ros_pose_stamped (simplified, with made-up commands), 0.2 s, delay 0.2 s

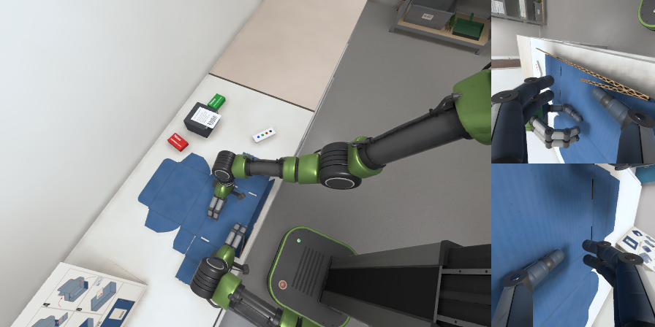R 539 17 32, 0 76 -65, -2 65 76, 26, tips 0 -22 145, 12 21 147, -12 21 147. L 421 51 72, -2 -83 -56, 1 56 -83, 53, tips 0 36 145, 12 -34 147, -12 -34 147. Base. Camera 323 132 903, 21 -37 -91, -90 -43 -4
right_pose: {position: {x: 0.5394, y: 0.0171, z: 0.0320}, orientation: {x: -0.010, y: 0.907, z: 0.421, w: 0.003}}
right_gripper: {position: 0.0258}
right_thumb: {thumb_x: 0.0000, thumb_y: -0.0218, thumb_z: 0.1452}
right_index: {index_x: 0.0115, index_y: 0.0211, index_z: 0.1465}
right_middle: {middle_x: -0.0115, middle_y: 0.0211, middle_z: 0.1465}
left_pose: {position: {x: 0.4215, y: 0.0512, z: 0.0724}, orientation: {x: -0.006, y: -0.882, z: 0.471, w: 0.005}}
left_gripper: {position: 0.0528}
left_thumb: {thumb_x: 0.0000, thumb_y: 0.0356, thumb_z: 0.1455}
left_index: {index_x: 0.0115, index_y: -0.0343, index_z: 0.1469}
left_middle: {middle_x: -0.0115, middle_y: -0.0343, middle_z: 0.1469}
base: {forward: 0.0000, left: 0.0000, turn_left: 0.000}

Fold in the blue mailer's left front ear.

right_pose: {position: {x: 0.5333, y: 0.0171, z: 0.0206}, orientation: {x: -0.007, y: 0.907, z: 0.422, w: -0.004}}
right_gripper: {position: 0.0571}
right_thumb: {thumb_x: 0.0000, thumb_y: -0.0530, thumb_z: 0.1474}
right_index: {index_x: 0.0115, index_y: 0.0214, index_z: 0.1466}
right_middle: {middle_x: -0.0115, middle_y: 0.0214, middle_z: 0.1466}
left_pose: {position: {x: 0.4493, y: 0.0916, z: 0.0841}, orientation: {x: -0.006, y: -0.882, z: 0.472, w: 0.006}}
left_gripper: {position: 0.0274}
left_thumb: {thumb_x: 0.0000, thumb_y: 0.0183, thumb_z: 0.1416}
left_index: {index_x: 0.0115, index_y: -0.0202, index_z: 0.1439}
left_middle: {middle_x: -0.0115, middle_y: -0.0202, middle_z: 0.1439}
